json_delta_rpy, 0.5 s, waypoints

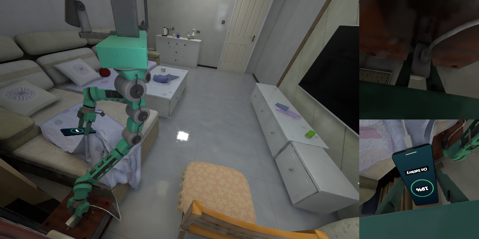R 329 189 728, 39 32 -86, -64 77 0, 74. L 389 555 342, 33 46 -82, -81 58 0, 27. Base. Camera -94 864 1334, -21 -75 -63, -98 20 9

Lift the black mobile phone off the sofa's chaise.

{"right": {"position": {"x": 0.2, "y": 0.1, "z": -0.4}, "rotation": {"roll": 0.1, "pitch": -0.1, "yaw": 0.0}, "grip": 0.62}, "left": {"position": {"x": 0.4, "y": -0.1, "z": -0.3}, "rotation": {"roll": 0.1, "pitch": -0.4, "yaw": 0.0}, "grip": 0.45}, "base": {"forward": 0.0, "left": -0.2, "turn_left": 0.0}}
